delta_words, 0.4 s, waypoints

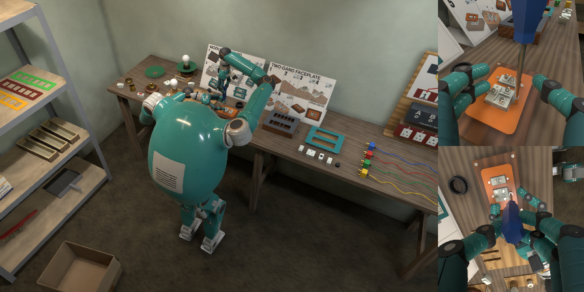R 28 1131 1514, -2 100 0, -60 -1 -80, 12, tips 0 -15 145, 12 17 146, -12 11 146. L 24 1257 1521, 94 33 -11, -12 1 -99, 50, tips 0 34 145, 12 -33 147, -12 -33 147. Base. Camera 2171, 0 73 68, 100 0 0

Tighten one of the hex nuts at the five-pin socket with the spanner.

R down 1 away 2 cw 20 close 12t500517492i500482493m500489495 L right 0 open 1t500501500i500500500m500500500 B500500500
